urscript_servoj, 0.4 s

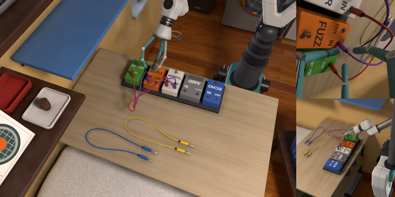R joints 39 111 -62 137 33 -35 76, 511 -492 909, 67 -9 -74, 73 -11 67, 34, tips 0 -21 200, 21 12 198, -22 11 198. Torso joints 281. Base. Camera 1217 -200 1842, -49 -22 -84, -37 93 -2
servoj([0.6819, 1.9395, -1.0858, 2.3840, 0.5791, -0.6148, 1.3272])
rq_move(206)
set_thumb([0.000, -0.021, 0.200])
set_index([0.021, 0.012, 0.198])
set_middle([-0.022, 0.011, 0.198])
set_torso([0.281])
set_base([0.000, 0.000, 0.0000])

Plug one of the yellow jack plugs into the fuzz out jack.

servoj([0.5359, 1.9263, -0.6417, 2.4051, 0.9450, -0.7888, 1.1889])
rq_move(210)
set_index([0.019, 0.011, 0.199])
set_middle([-0.019, 0.011, 0.199])
